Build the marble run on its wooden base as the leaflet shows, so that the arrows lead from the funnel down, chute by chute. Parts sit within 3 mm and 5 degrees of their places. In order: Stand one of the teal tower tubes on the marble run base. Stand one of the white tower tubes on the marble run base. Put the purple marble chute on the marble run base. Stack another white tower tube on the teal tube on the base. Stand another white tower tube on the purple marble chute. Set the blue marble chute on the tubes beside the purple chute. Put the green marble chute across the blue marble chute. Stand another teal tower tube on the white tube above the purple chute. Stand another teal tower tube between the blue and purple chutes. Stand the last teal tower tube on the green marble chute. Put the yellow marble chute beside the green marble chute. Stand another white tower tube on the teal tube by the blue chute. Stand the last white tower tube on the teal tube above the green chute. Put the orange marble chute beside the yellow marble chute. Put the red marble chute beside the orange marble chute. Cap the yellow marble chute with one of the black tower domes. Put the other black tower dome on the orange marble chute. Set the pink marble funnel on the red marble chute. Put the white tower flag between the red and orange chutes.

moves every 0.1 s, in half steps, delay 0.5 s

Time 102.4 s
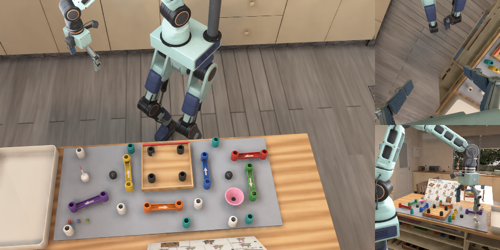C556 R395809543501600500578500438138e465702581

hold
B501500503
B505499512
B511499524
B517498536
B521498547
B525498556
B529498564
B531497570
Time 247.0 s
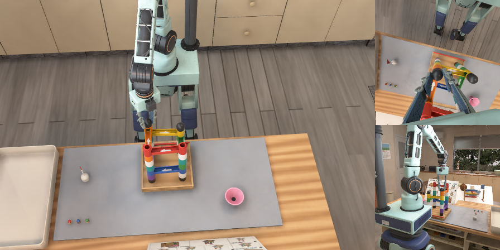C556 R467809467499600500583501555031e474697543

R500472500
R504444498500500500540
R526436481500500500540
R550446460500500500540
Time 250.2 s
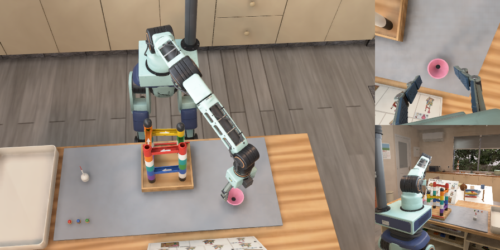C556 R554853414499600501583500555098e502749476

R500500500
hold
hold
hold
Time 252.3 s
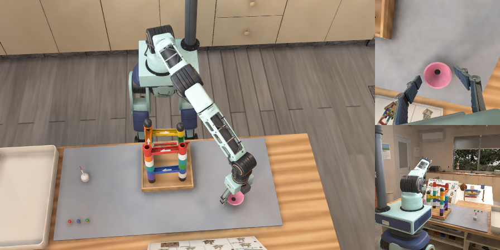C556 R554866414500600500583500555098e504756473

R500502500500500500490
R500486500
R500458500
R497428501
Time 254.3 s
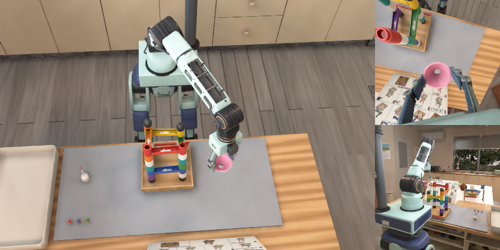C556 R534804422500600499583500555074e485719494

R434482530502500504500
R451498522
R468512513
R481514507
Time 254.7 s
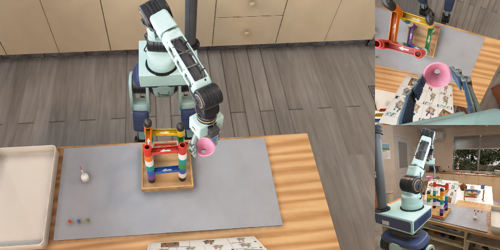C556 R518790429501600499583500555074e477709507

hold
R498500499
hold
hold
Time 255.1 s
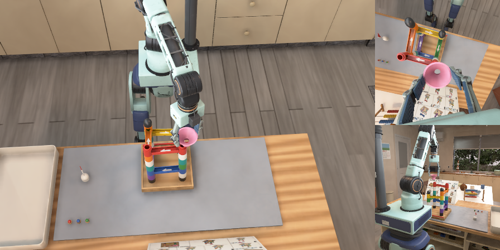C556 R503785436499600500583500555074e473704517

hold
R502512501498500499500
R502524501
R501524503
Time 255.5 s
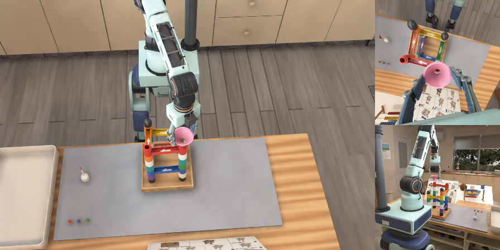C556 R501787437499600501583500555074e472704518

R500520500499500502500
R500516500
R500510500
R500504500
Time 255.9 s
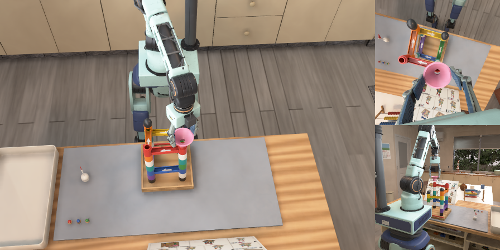C556 R501789437499600500583500555074e472704518

R500504500
hold
hold
R500504500500500500515
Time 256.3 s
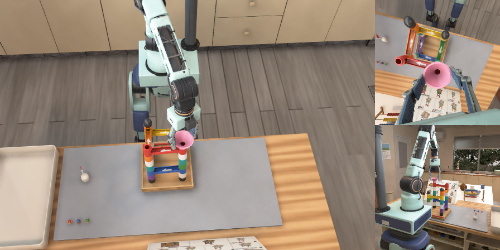C556 R501793437499600499584501555074e472704518

hold
hold
hold
hold
hold
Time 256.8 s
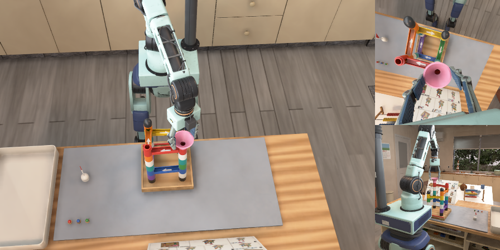C556 R501793437499600499583501555074e472704518

R500474500500500500464
R493450503
R471446517
R443462528
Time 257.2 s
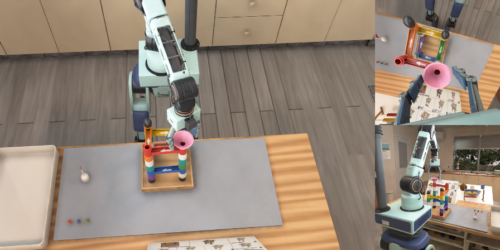C556 R501793437499600499584501555089e472704518

R419492532500502500500
R409520529
R406536522
R406544515502502501500
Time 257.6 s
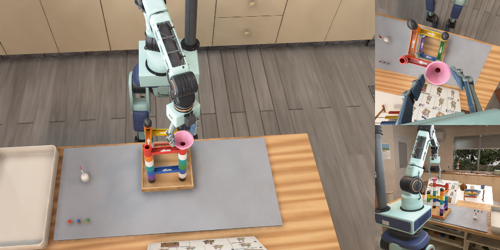C556 R500786437499600499583501555073e473703519

R407550511
R410552506500502500500
R410554501
R413556500499502502500
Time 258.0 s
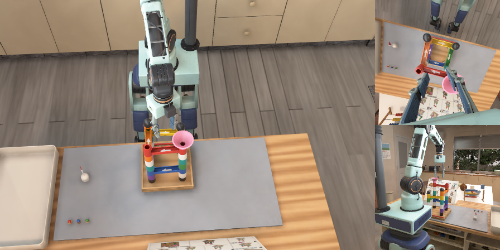C556 R482786444499600499584501554053e471700529

R412558498501502503500e461514476
R414560494501502503500
R414562491499504502500
R416562491
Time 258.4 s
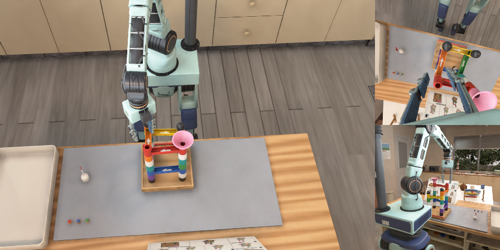C556 R462797445500600499585500553053e467700530

R418562492
R417562489500502500500
R416564488
R419566487499502502500
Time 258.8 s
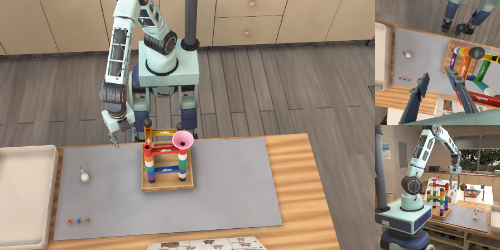C556 R443810444499600500586500552053e459703524

R422568490
R424568491499502502500
R428566491
R434562492
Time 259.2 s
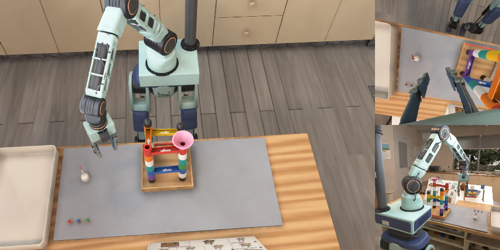C556 R425824442500600500586500550053e449709516

R448552494
R462542498499502502500
R475534499
R485528498
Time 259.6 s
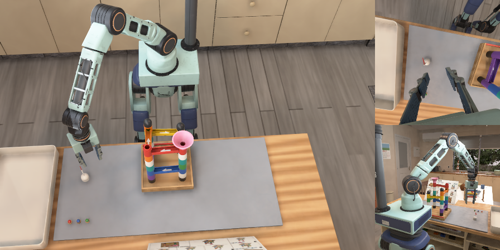C556 R408839439500600500587500549053e438719508

R494516499
hold
hold
hold
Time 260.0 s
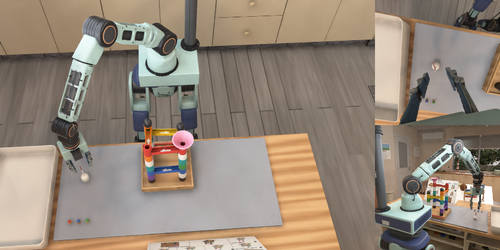C556 R398850438500600500587500549053e430728503

R500500500
hold
hold
R501530498500498500500
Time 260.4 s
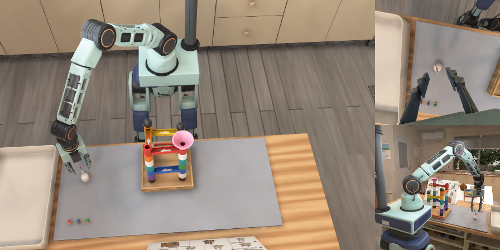C556 R397853438499600500587501548053e428731502

R501562498
R501576498500498500500
R500570500
R502556501
R500540500
R501520498
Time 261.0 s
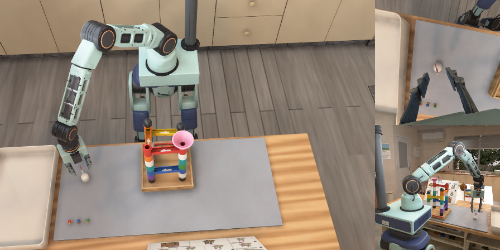C556 R397857438499600500587501549053e428732501

hold
R500500500
hold
hold
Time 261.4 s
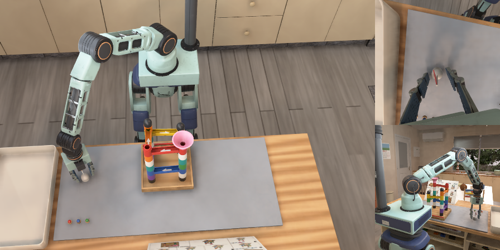C556 R397871438499600500587500550053e425740496

hold
R500500500500500500460
R500500500500500500460
R500500500500500500460
R500500500500500500460
R500500500500500500468
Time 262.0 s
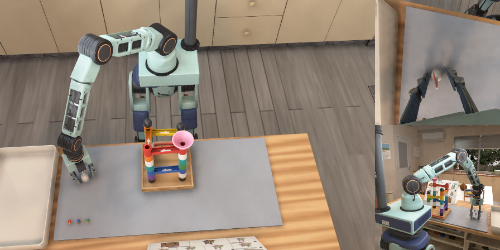C556 R397872438499600500587501550053e424742496

hold
R502496501
R504474500500496500500
R510448499500492500500
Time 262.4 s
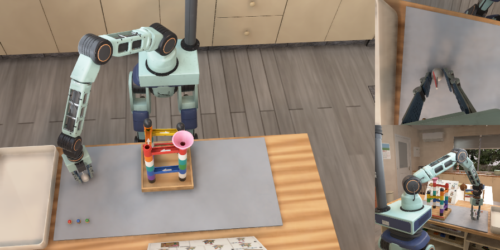C556 R397872438499600500587501550032e424742496

R527428498500486500500
R542420497501480498500
R551414496501474498500
R559412496501472498500e528446534
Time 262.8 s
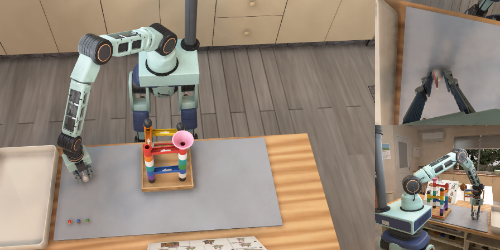C556 R397872438499600500587501550031e424741496

R560414497502470501500
R561414496502468501500
R564418495501468498500
R564418495501468498500
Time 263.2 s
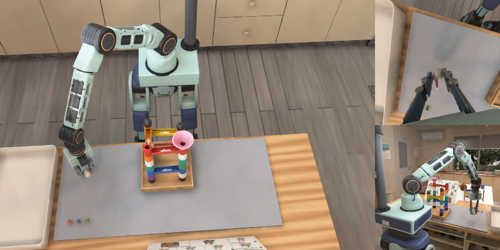C556 R402858438499600499581501558031e429732500

R566418496501466498500
R567418494501466498500
R567420494503466499500
R569420495503466499500
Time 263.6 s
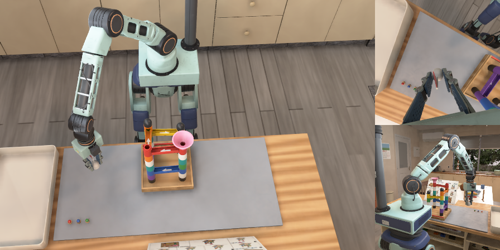C556 R415839437498600499566502575031e436720508

R570422496500468500500
R570424496500468500500
R573426496501468498500
R577430493501470498500
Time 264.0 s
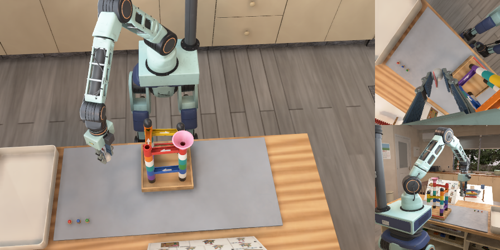C556 R429821436499600499545501589031e444712514

R577440493501474498500
R576450495500476500500
R563476497500480500500
R550502495500486500500
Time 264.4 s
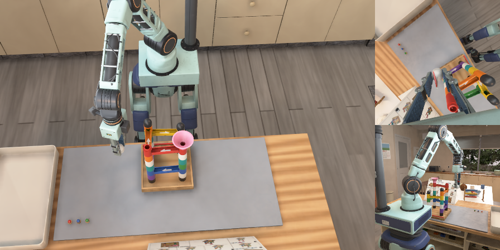C556 R445804436499600499521501598031e452706519

R530520497501492498500
R513526498501496498500
R502518501
hold
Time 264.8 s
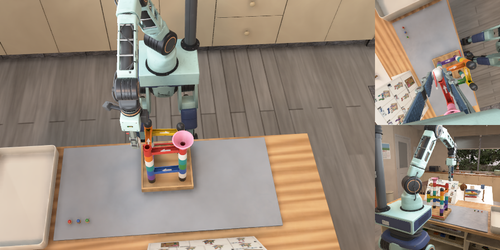C556 R461790435499600499501501600031e458704522

hold
hold
hold
R500510500
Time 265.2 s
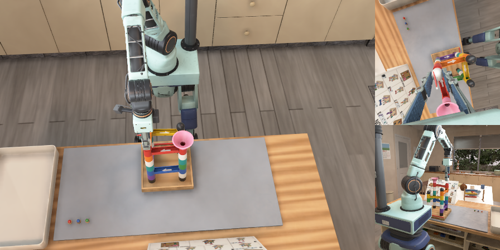C556 R469793434500600500493500600031e459704520

R500522500
R500524500
R500520500
R502514501
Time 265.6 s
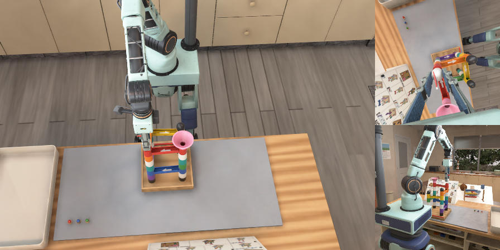C556 R469794434500600499493501600031e459704520

R502510501
hold
hold
R500502500500500500513
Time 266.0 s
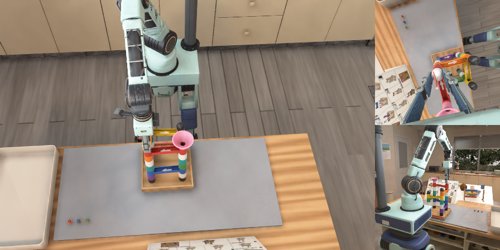C556 R469798434500600500493500600031e459705519

hold
hold
hold
hold
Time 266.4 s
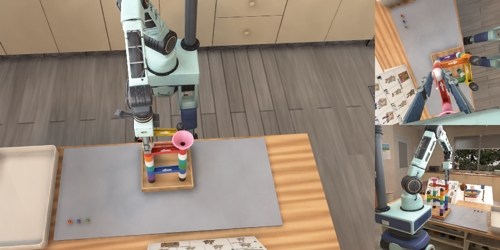C556 R469799435500600499493501600031e459705519

hold
R500460500
R500422500e504492517
R499408502e504494517
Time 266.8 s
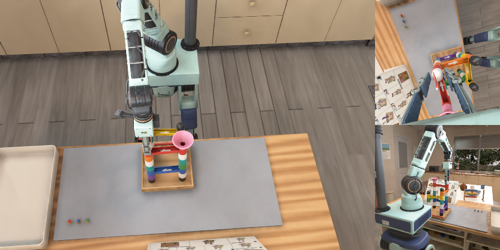C556 R469800435500600499493501600044e459705519

R498412503
R501420510
R502430523500500500540
R503440542500500500540
R503448560502500501540
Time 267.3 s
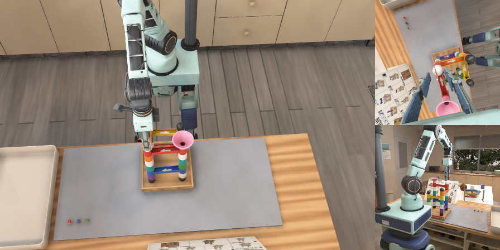C556 R469789435500600499493501600044e459704521

R507462577502500501539
R506476581
R502490553
R500498519
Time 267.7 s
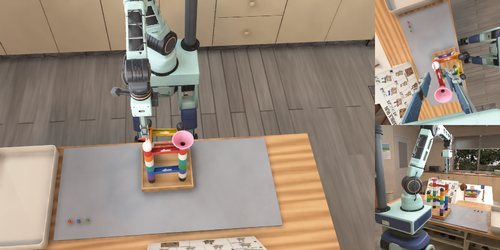C556 R469772438500600498493502600047e462702526

hold
hold
hold
hold
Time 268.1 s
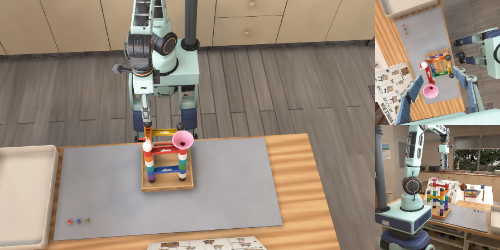C556 R470765454499600498493502600090e472697541

hold
hold
hold
hold
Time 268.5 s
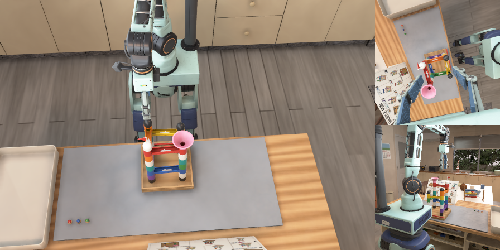C556 R470765455500600499493501600090e473697543

hold
hold
hold
hold
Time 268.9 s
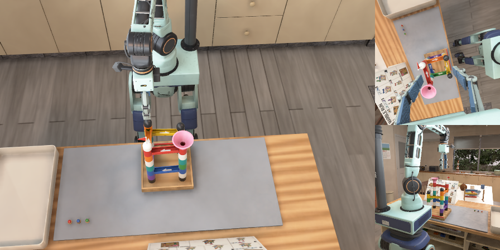C556 R470765455500600499493501600090e473697543

hold
hold
hold
hold
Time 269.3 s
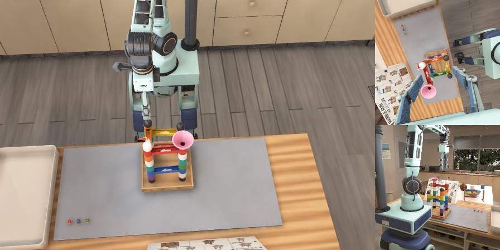C556 R470765455500600499493501600090e473697543

done
